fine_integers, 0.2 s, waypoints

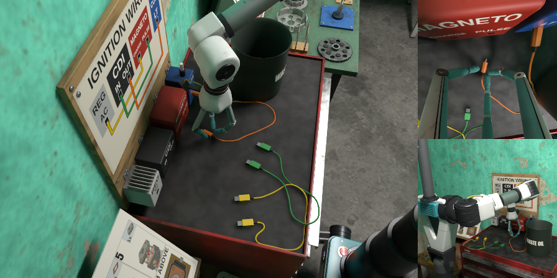R 628 -78 23, 5 -6 -100, -55 -83 2, 18, tips 0 -29 199, 7 4 199, -7 4 200. Camera 457 484 857, 17 -53 -83, -96 -29 -1
62776,-7755,2259,29617,-8936,1079,1776,0,-2881,19928,743,449,19942,-726,413,19959

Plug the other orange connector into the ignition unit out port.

62616,-7709,1095,29620,-8941,1068,1762,0,-2875,19932,707,441,19945,-702,409,19950
